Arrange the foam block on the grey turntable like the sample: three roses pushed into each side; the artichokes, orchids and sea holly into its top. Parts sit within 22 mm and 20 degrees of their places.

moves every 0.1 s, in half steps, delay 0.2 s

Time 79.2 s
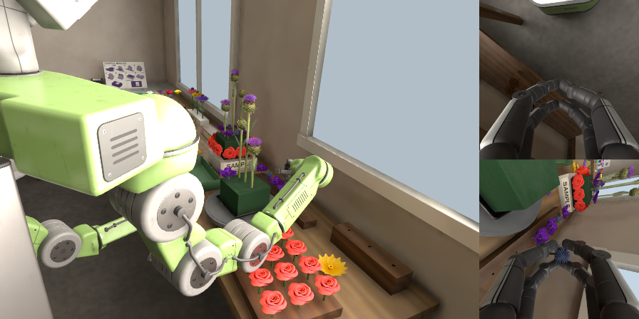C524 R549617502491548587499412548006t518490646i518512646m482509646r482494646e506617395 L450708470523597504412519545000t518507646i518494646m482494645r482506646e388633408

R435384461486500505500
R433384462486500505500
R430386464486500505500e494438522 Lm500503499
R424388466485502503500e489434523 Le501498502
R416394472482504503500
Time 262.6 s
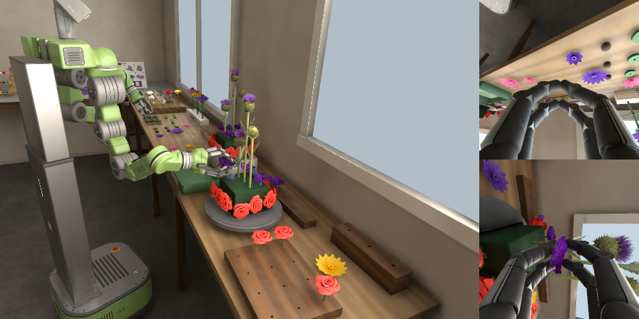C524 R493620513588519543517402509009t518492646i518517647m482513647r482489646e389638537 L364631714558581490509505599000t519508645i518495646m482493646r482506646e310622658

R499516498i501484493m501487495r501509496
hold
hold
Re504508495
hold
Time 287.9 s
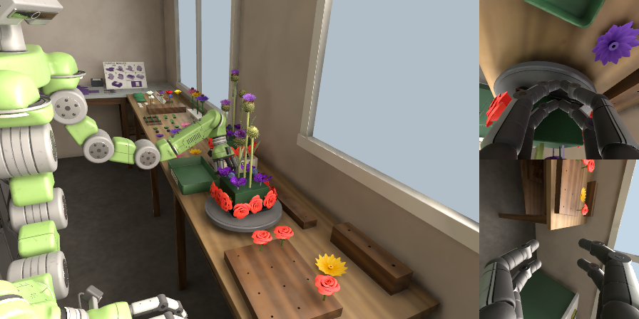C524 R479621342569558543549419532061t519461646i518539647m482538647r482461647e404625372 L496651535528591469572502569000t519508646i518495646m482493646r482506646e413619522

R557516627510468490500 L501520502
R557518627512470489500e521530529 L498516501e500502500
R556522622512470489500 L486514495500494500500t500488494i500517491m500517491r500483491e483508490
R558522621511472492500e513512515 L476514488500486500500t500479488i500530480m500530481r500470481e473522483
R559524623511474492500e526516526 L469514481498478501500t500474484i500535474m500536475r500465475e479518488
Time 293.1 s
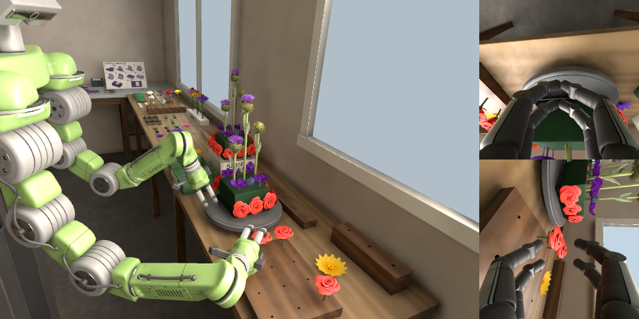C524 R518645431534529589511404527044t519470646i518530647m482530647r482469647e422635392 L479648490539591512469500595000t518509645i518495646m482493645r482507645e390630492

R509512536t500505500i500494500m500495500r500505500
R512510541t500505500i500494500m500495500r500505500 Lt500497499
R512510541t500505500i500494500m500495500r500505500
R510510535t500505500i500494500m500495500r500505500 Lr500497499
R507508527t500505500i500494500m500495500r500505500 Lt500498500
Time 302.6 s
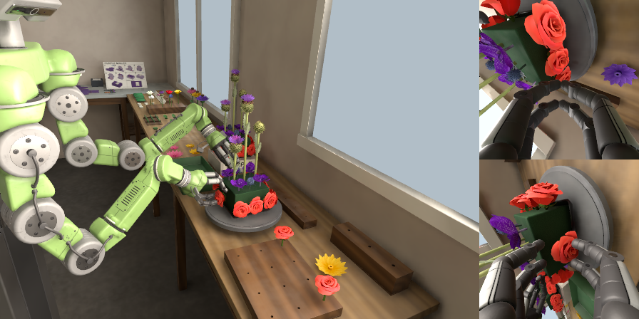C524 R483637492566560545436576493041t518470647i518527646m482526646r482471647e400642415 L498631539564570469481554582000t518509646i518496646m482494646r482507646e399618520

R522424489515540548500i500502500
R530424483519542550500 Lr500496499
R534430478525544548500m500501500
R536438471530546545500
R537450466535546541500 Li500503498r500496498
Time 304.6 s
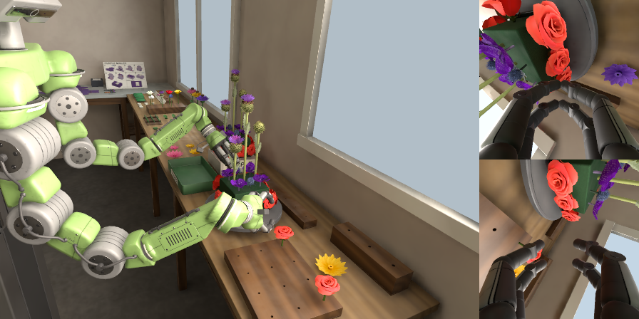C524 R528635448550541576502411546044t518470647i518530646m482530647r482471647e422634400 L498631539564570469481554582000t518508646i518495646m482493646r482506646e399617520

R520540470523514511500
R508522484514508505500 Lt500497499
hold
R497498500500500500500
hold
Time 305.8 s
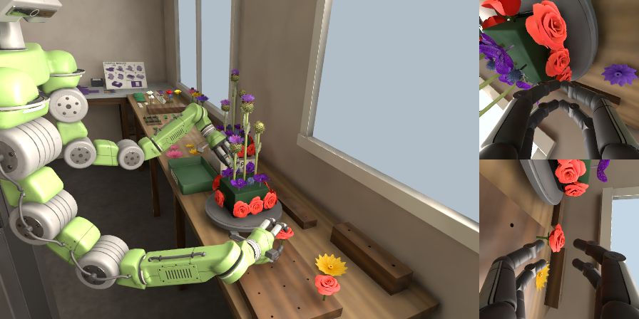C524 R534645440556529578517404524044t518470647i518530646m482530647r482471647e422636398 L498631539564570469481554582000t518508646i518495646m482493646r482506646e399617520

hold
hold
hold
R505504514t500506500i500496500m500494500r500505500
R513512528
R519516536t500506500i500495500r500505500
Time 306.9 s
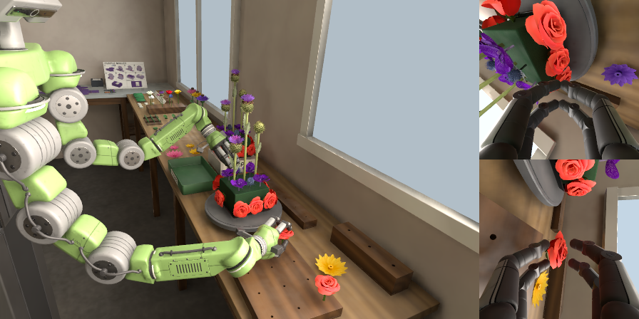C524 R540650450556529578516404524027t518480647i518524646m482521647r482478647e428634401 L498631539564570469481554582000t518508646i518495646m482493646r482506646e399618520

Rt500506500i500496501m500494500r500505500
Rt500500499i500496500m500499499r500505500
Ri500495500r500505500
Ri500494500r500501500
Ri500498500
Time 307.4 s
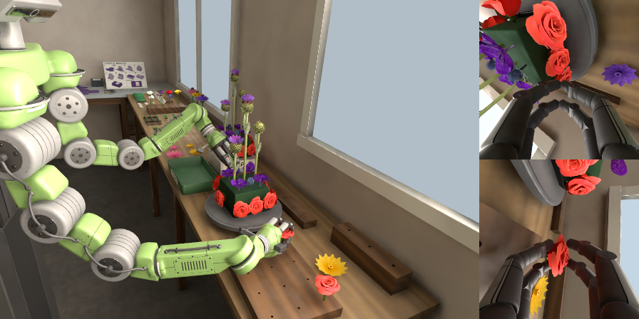C524 R541650452556529578516404524018t518484647i518518647m482518647r482484647e429634402 L498631539564570469481554582000t518508646i518495646m482493646r482506646e399618520

Rt500505498i500496498m500494498r500506497
Rt500508497i500492496m500489496r500512495
Rm500490497
hold
R498498497t500506498
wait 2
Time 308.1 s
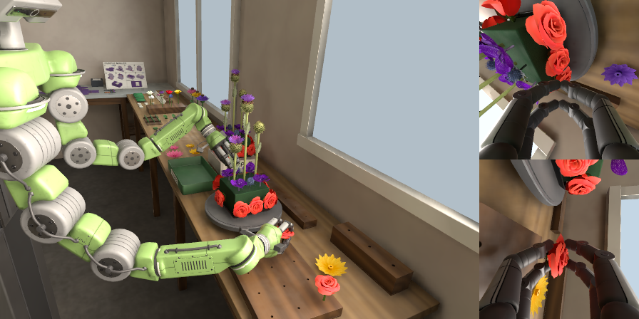C524 R541650452556529578517404524014t518485646i518515646m482516646r482486646e429634402 L498631539564570469481554582000t518508646i518495646m482493646r482506646e399618520

hold
R497478500
R497456500
R491444501496496498500
R482442506491490494500
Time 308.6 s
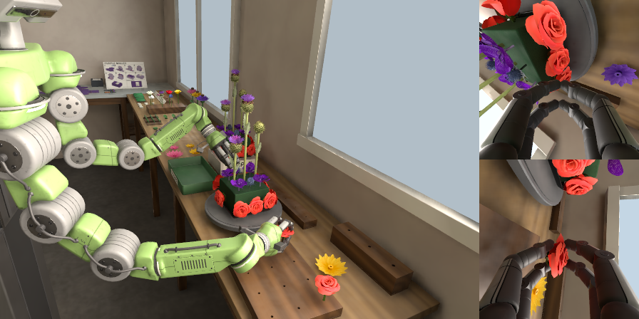C524 R541646452556529578517404524013t519486646i518515646m482515646r482487646e429633402 L498631539564570469481554582000t518508646i518495646m482493646r482506646e399618520

R458446513481478487500
R432456522470466480500
R415458532463458473500t499506498i500491497m500491497
R407456538459454468500i500490496m500489496r500510496
R405456542457452467500t499508498i500489496m500488496r500511496
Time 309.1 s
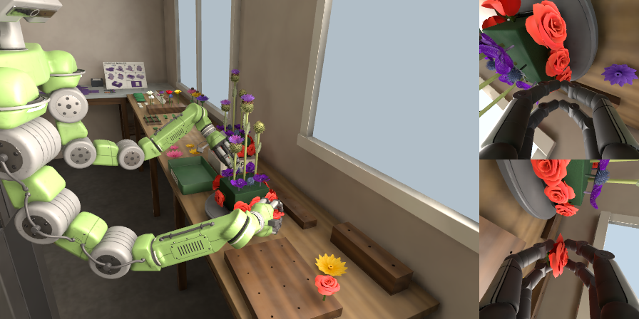C524 R528633457543539582495411545012t519486646i518515646m482515646r482488646e427632402 L498631539564570469481554582000t518508646i518495646m482493646r482506646e399618520

R402456546456450470500
R400456550456450470500
R401460554455450468500
R399462561453450470500
R396464568453452472500
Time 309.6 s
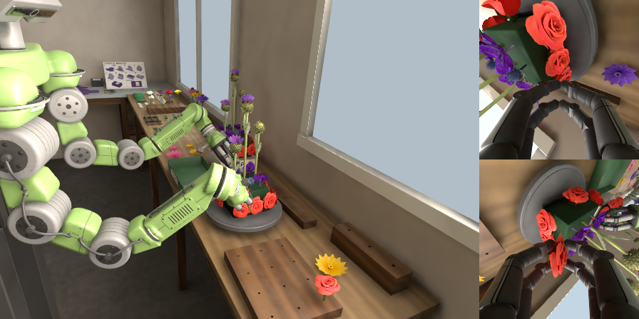C524 R502623469523562575448442563011t519487646i518514645m482514646r482488646e425628409 L498631539564570469481554582000t518508646i518495646m482493646r482506646e399617520

R398468577453454472500
R399474586453454472500
R405484594454454474500
R412498596454456474500
R426522586452456475500t499506497i501492497m501492497r501508497
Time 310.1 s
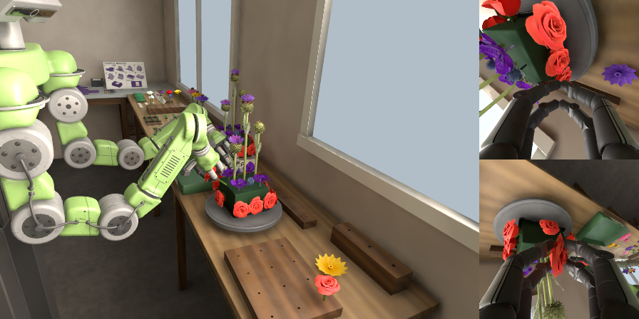C524 R475617490516585550414487549011t519487646i518514645m482514646r482489646e422618426 L498631539564570469481554582000t518508646i518495646m482493646r482506646e399617520

R445546567452454475500t499504498i501494498m501494498r501506498
R467572546455452478500t499505498i501493498m501493498r501506498
R484588529459452481500t499506497i501492497m501492497r501508497
R498590511465458483500t499507497i501490496m501490496r501509496
R507584500471466487500t499508497i501489496m501489496r501510496
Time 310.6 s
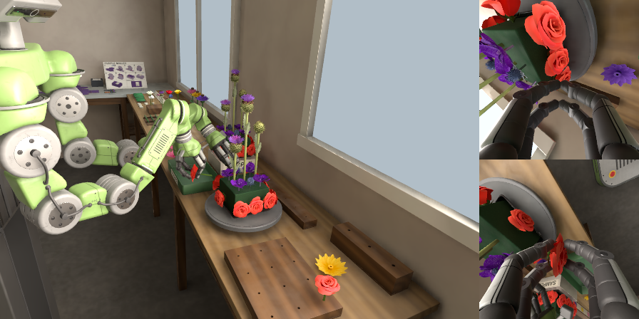C524 R463632506521596517402520506011t519487646i518514646m482514646r482489646e416617443 L498631540564570469481554582000t518508646i518495646m482493646r482506646e399617520

R509568496479476491500i501490496m501489496r501509496
R508548494486484495500i501490496m501490496r501509496
R505524494495490496500t499506497i501492497m501492497r501507497
Rt499504498i501494498m501494498r501505498e492472486
Ri501494498m501494498r501505498e493466487
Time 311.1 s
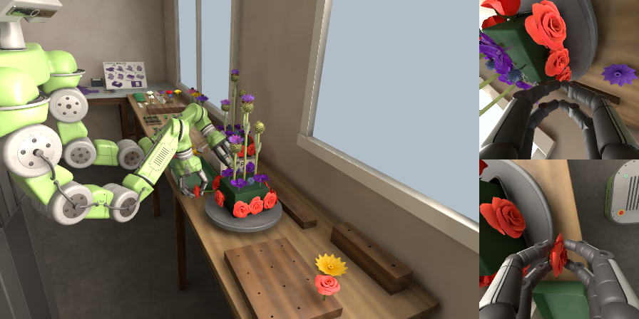C524 R466648506526597505405526481011t519487646i518514645m482514646r482489645e414625445 L498631539564570469481554582000t518508646i518495646m482493646r482506646e399618520

Rt499505498i501494498m501494498r501505498
Ri501494498m501494498r501505498
hold
R499498498
R506496498499504506500
R513494498498506511500
R523494501
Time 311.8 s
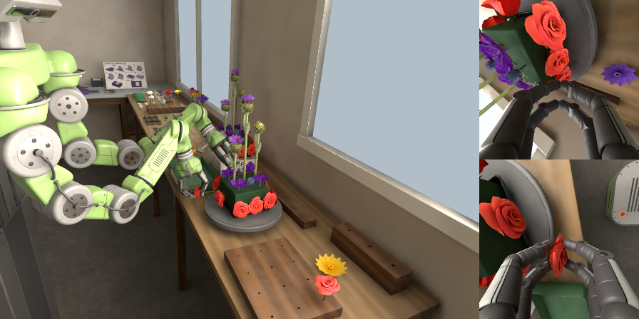C524 R466648506525597504405525482011t519487646i518514646m482514646r482488646e415624445 L498631539564570469481554582000t518508646i518495646m482493646r482506646e399617520

R528498502
R530498503
R525498504
R520498500i501493497m501493497r501505498
R514496499i501490496m501491496r501506498
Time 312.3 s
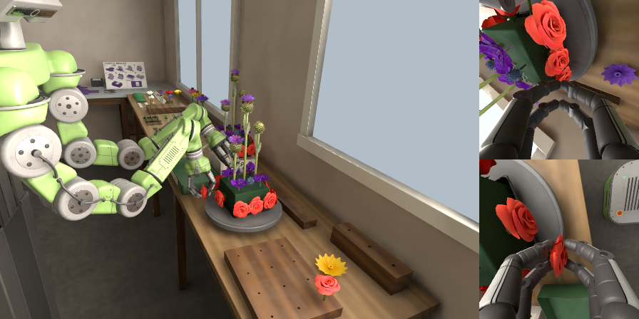C524 R473648507521598503404521483012t519487646i518515646m482515646r482489645e421621448 L498631539564570469481554582000t518508646i518495646m482493646r482506646e399618520

R509496499t499506498i501489496m501489496r501507498
Rt499507497i501488495m501488495r501508497
Ri501488496m501489496r501508497
Ri501488496m501489496r501508497
Rt500505498i501491497m501491497r501506498
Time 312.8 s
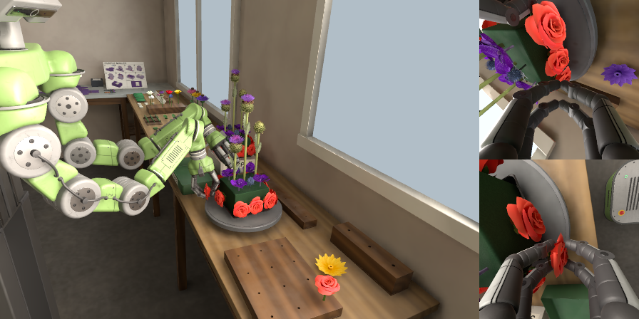C524 R475648508521598504404521483011t518488646i518515645m482514646r482489646e422620448 L498631539564570469481554582000t518508646i518495646m482493646r482506646e399617520

R498498497502498499500t500502499i500497499m500497499r500502499
R498498497502496496500t500499500i500501500m500501500r500499500
R496498495508496487500t500499500i500502500m500502500r500499500
R494496495515498477500t500498500i500502500m500502500r500498500
R493492493524502465500t500498500i500502500m500502500r500498500
R491486491532506455500t500494500i500506500m500505500r500493500
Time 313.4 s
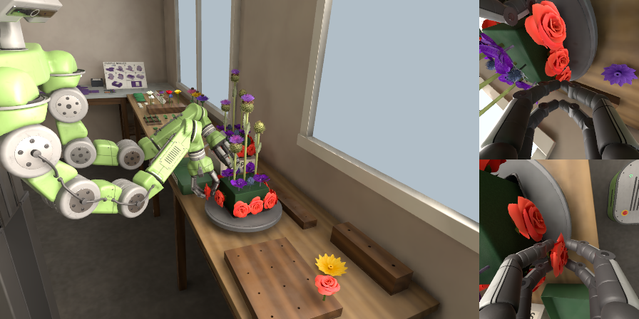C524 R475648507527596508406528482015t519486646i518517646m482516646r482488646e418625445 L498631540564570468481554582000t518508646i518495646m482493646r482506646e399617520

R489482488535508450500t500488500i500513500m500512499r500486500
R491480487532508452500t500487500i500515500m500515499r500485500
R495486489520506470500t500491501i500509501m500511500
Rt500495501i500502501m500504501r500494501
Rm500499501
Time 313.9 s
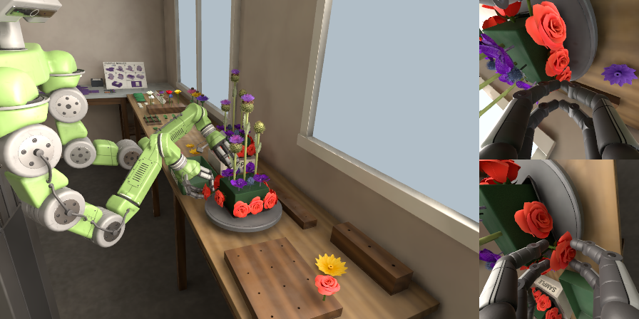C524 R474643506562573529424565500041t519473646i518530646m482529646r482474646e404640430 L498631539564570468481554582000t518508646i518495646m482493646r482506646e399617520

R500500500i500498500
hold
R498498497502500499500
R500498497506502491500
R506498495515506479500
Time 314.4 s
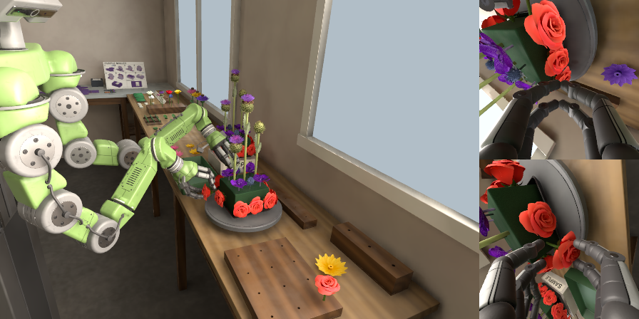C524 R474643506564571530425567502044t519470647i518530647m482531647r482470647e403640430 L498631540564570468481554582000t518508646i518495646m482493646r482506646e399617520

R512498496517508475500
R519498499513506481500m500497500
R524498500507504490500m500495499 Li500504499
R526500501504502495500i500497500m500494499
R524500502i500496500m500493499
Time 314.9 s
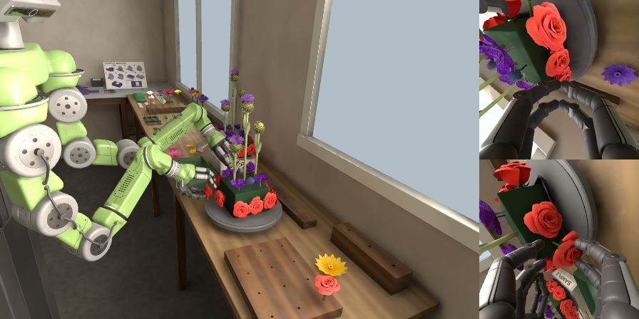C524 R477642506575558533436576512046t519470647i518532647m482534647r482470647e400643425 L498630539564570469481554582000t518508646i518495646m482493646r482506646e399617520

R520500500m500492499
R513498498i500495500 Lt500497499
Ri500495499m500492499
R503498498
Rm500492499
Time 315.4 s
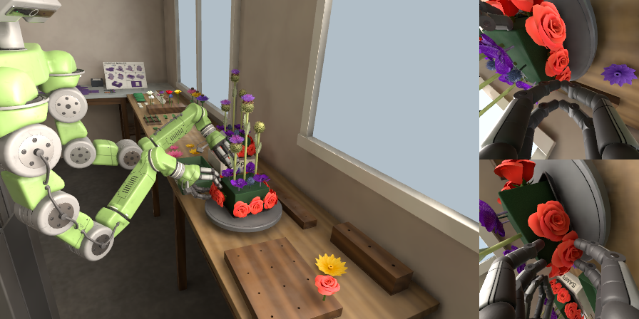C524 R481642507575556534437577513045t519470647i518531647m482532647r482471647e401642425 L498631539564570469481554582000t518508646i518495646m482493646r482506646e399617520

Rm500492498
R494494495
R476488488500502500500r500499500
R475470476503512508500i500499500m500494499
R497446465509528519500i500502501m500502501
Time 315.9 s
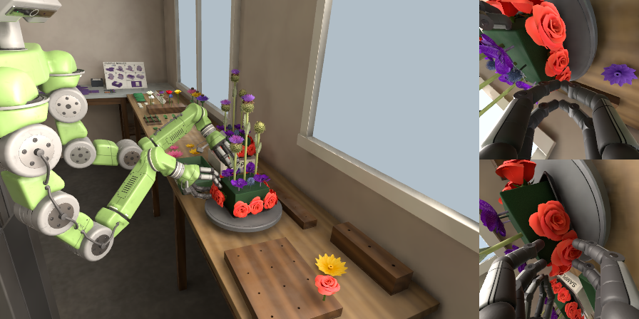C524 R479641506576556533437577513041t519470647i518528646m482526645r482470647e400643425 L498631540564570468481554582000t518508646i518495646m482493646r482506646e399617520

R525426457516542528500m500505502
R546416444521552536500i500502500
R558414433525556538500
R565418426529556536500m500502500 Li500503498
R571428417535556534500
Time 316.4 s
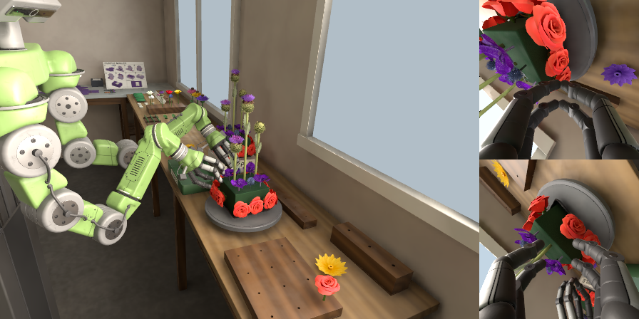C524 R486624493568571516432554549043t519470647i518529647m482529647r482470647e412632437 L498631540564570469481554582000t518508646i518495646m482493646r482506646e399617520

R575440409540556531500 Lt500498499
R579454401545554524500
R581472397550550518500
R581492394554546513500
R582508391556544506500
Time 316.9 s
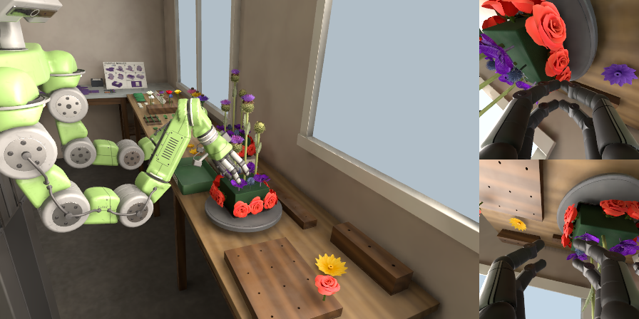C524 R506610469555582516458510590044t519470647i518530646m482530647r482470647e431618431 L498631539564570469481554582000t518508646i518495646m482493646r482506646e399618520

R578522389557544503500
R571532387558542502500
R565542386560540498500
R561550387560540498500
R555556388560540498500
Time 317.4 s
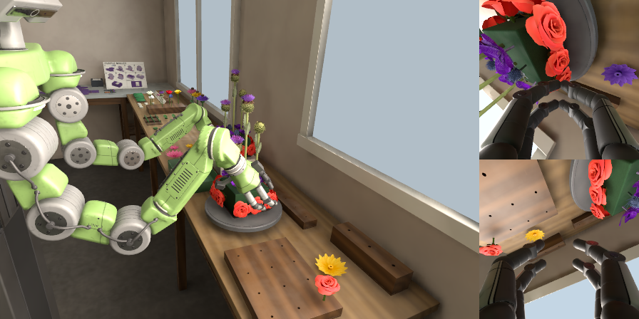C524 R527617439561571535497458591044t519470647i518530646m482530647r482470647e434626408 L498631539564570469481554582000t518508646i518495646m482493646r482506646e399618520

R551562389561540495500
R546568393561540495500
R542572395559538497500
R537570401554534496500
R529564414548530495500
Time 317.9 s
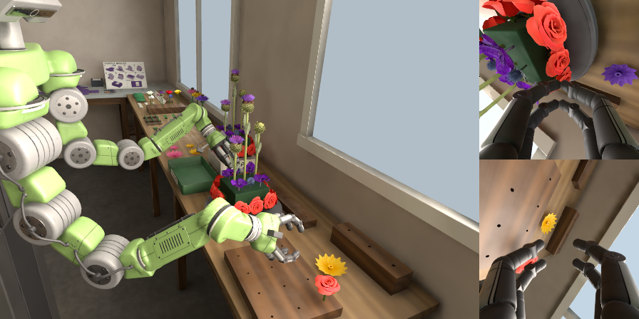C524 R542633410577546544523416549044t519470647i518530646m482530647r482470647e424636394 L498631539564570469481554582000t518508646i518495646m482493646r482506646e399617520

R522554432539526496500
R517542448530520498500
R510526470520512498500
R503512488509506499500
hold
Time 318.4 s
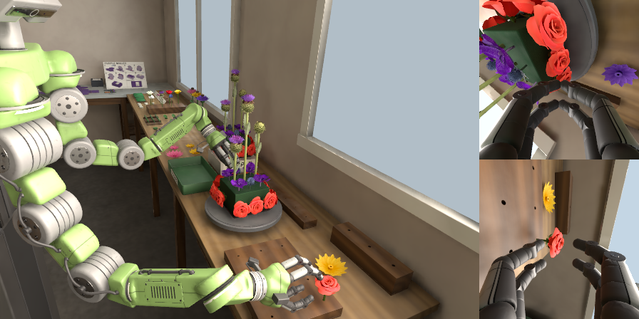C524 R548645392587530540527405513044t519470647i518530646m482530647r482470647e421639390 L498631539564570469481554582000t518508646i518495646m482493646r482506646e399617520

R497500502 Li500504499
hold
hold
hold
Lt500497499
hold
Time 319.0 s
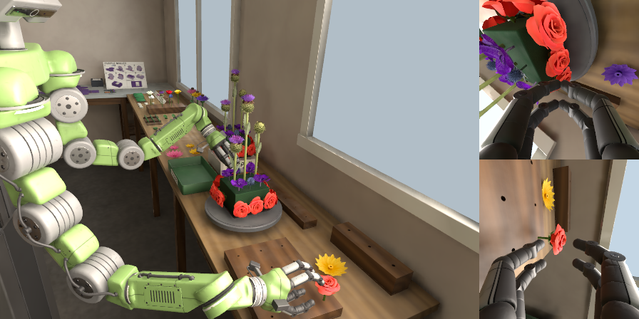C524 R549646392587530540527404512044t519470647i518530646m482530647r482470647e421639390 L498631539564570469481554582000t518508646i518495646m482493646r482506646e399617520

R497498502
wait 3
R511502509t500506500i500495500m500495500r500506500
R527508517
R539514523m500495500 Lt500498499
R542514524t500506500i500496500m500495500r500506500
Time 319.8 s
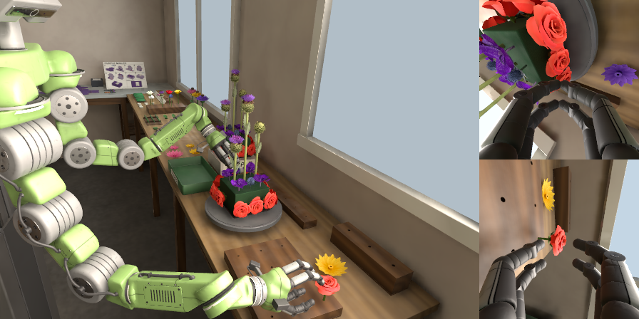C524 R550646394587530540527404512039t519473647i518528646m482528647r482472647e423638390 L498631539564570469481554582000t518508646i518495646m482493646r482506646e399617520

R538512522t500506500i500496500m500495500r500506500
R532508516t500506500i500496500m500495500r500506500
R518506511t500506500i500496501m500495500r500506500
R509502506t500505500i500496501m500495500r500506500
Rt500506500i500495500m500495500r500506500
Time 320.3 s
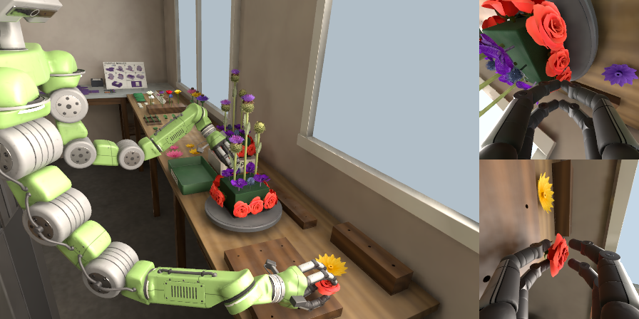C524 R561650399587530540527404512024t519482647i518522646m482521647r482481647e431635391 L498631539564570469481554582000t518508646i518495646m482493646r482506646e399618520

Rt500501500i500494500m500499500r500506500
Ri500494499r500501499
Ri500494500m500500499
Rt500505498i500496498m500494498r500506497
Rt500509497i500493497m500489497r500512496
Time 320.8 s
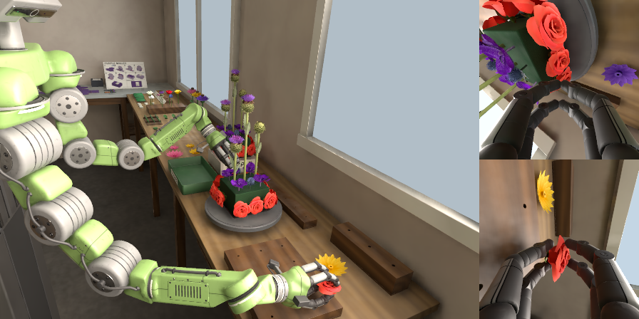C524 R562651400587530540527404512015t519484647i518516647m482519647r482484647e432634391 L498631539564570469481554582000t518508646i518495646m482493646r482506646e399618520

R497494500t500510497i500492496m500489497r500513496
R497476500i500491497
R497456500499498498500t500507497
R493442507496494498500i500490496m500489496
R487436517489490498500r500509497
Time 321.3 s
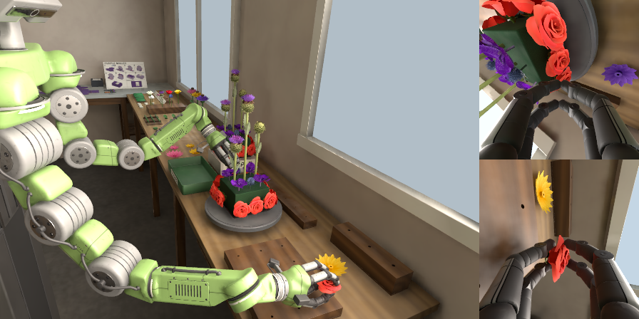C524 R562647400587529540527404512012t519487647i518515647m482518647r482487646e432634391 L498631539564570469481554582000t518508646i518495646m482493646r482506646e399618520

R474434536475478493500
R461434555462464488500
R453434564454456484500
R449432566449452480500t499507497i500489496m500489496r500511496
R447436566448448479500t499508497i500488496m500488496r500512495
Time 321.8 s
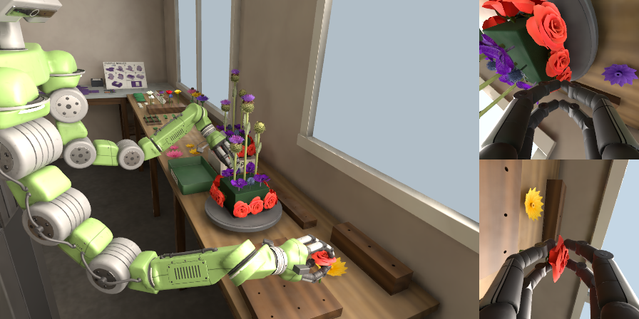C524 R555631409580534550515409537011t520488646i518514646m482517646r482488646e433632392 L498631539564570469481554582000t518508646i518495646m482493646r482506646e399617520

R447440563450448475500m500487496r500513495
R447448556453448472500
R446454552454446471500i500488495e525486507 Le503498500
R446460544457446467500
R447466539460446465500
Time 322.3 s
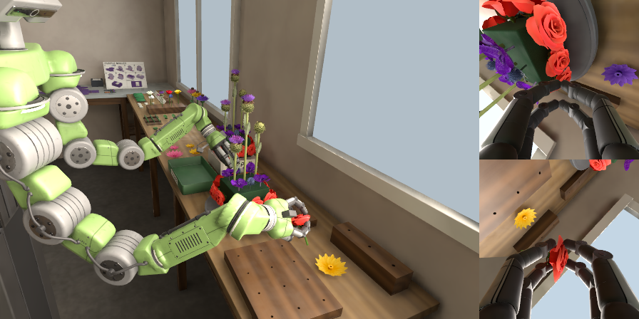C524 R541616426563545564471437572009t520488646i518514646m482516646r482488646e437628394 L498631539564570469481554582000t518508646i518495646m482493646r482506646e399617520

R449474535463446463500
R448482530463444463500
R446494532463444463500
R443504534463444465500
R439516542460444469500i501489496m501489496r501511496
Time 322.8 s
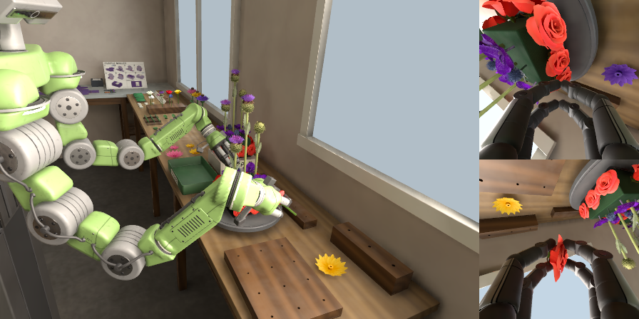C524 R527609436545552573423481561009t520488646i518513646m482515646r482489646e439625396 L498631539564570469481554582000t518508646i518495646m482493646r482506646e399617520

R437526546457444472500
R434538553454446474500
R432546557452446475500
R430554561452448478500
R429560562450450479500t498509497i501489496m501489496r501510496
